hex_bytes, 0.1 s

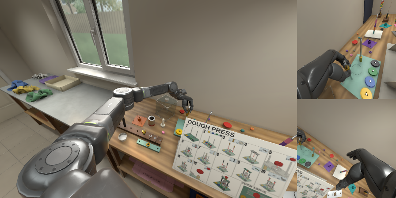R 515 147 251, 0 100 0, 42 0 91, 96, tips 15 -12 123, 21 106 124, 4 106 125, -13 107 122, -28 104 102. L 275 482 510, 21 91 -37, -90 3 -43, 9, tips 15 -34 124, 24 -56 125, 6 -59 124, -10 -43 56, -22 -42 51. Base. Head 40 36. Camera 644, 0 59 80, 100 1 0

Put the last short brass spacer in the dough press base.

8008008008008008000008008008008008008008008008008008008008008008007AF8048A8800800800FFF800800800800800800800800800800800800800800800800800800800800
